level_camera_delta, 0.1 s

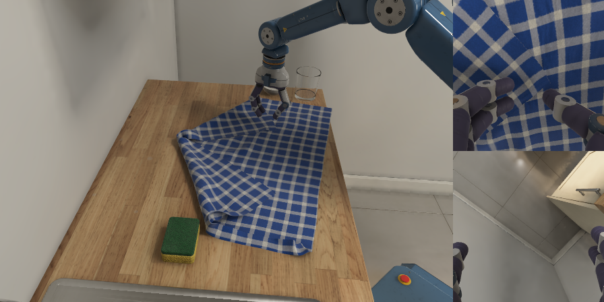R 533 419 1384, -4 100 -6, -79 -7 -61, 126, tips 0 -75 146, 12 74 147, -12 74 147. L 135 592 985, 0 100 0, 88 0 -47, 30, tips 0 24 146, 12 -23 147, -12 -23 147. Camera 646, 1 60 80, 100 -2 0

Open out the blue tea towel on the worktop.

R499500500t500500500i500500500m500500500 L499528500501500501501t500500500i500500500m500500500
